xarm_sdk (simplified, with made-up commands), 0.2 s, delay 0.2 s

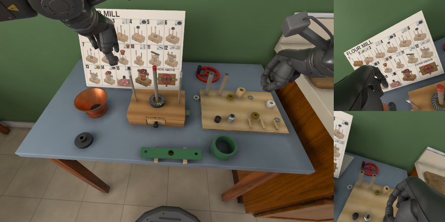R 459 -225 1002, 7 25 -97, 97 -26 0, 0, tips 17 39 106, 19 51 108, 7 44 68, -10 41 61, -22 40 55. L 513 171 1037, 2 -12 -99, -98 -21 0, 20, tips 16 -23 107, 17 -71 108, 6 -44 74, -10 -40 66, -22 -39 60. Base. Head 4 45. Camera 133 5 1292, 61 5 -79, 6 -100 -1
right.set_servo_cartesian([459.3, -225.5, 1002.1, 179.7, -15.1, 75.1])
right.set_gripper_position(0)
right.move_thumb(17.3, 39.1, 106.2)
right.move_index(19.2, 50.8, 107.9)
right.move_middle(6.6, 43.9, 68.0)
right.move_ring(-9.7, 41.1, 60.6)
right.move_little(-21.6, 40.1, 54.9)
left.set_servo_cartesian([513.4, 170.9, 1036.8, 179.7, -7.2, -78.1])
left.set_gripper_position(174)
left.move_thumb(16.5, -22.7, 106.6)
left.move_index(17.0, -71.1, 107.6)
left.move_middle(6.4, -43.6, 74.2)
left.move_ring(-9.8, -40.2, 66.1)
left.move_little(-21.5, -39.3, 59.6)
base.move(0.0, 0.0, 0.0)
head.move(3.6, 45.0)

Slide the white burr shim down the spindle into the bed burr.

right.set_servo_cartesian([459.1, -226.1, 1001.9, 179.7, -15.2, 75.1])
right.move_thumb(17.4, 40.7, 105.3)
right.move_index(19.9, 48.3, 106.4)
right.move_middle(6.6, 43.9, 68.4)
right.move_ring(-9.7, 41.2, 60.4)
right.move_little(-21.3, 40.1, 54.9)
left.set_servo_cartesian([560.6, 76.4, 1034.5, 179.7, -4.6, -79.0])
left.set_gripper_position(175)
left.move_thumb(16.5, -22.6, 106.6)
left.move_index(17.0, -71.2, 107.7)
left.move_middle(6.4, -42.9, 74.2)
left.move_ring(-9.8, -40.1, 66.1)
left.move_little(-21.4, -39.4, 59.6)
base.move(0.1, 0.1, 0.0)
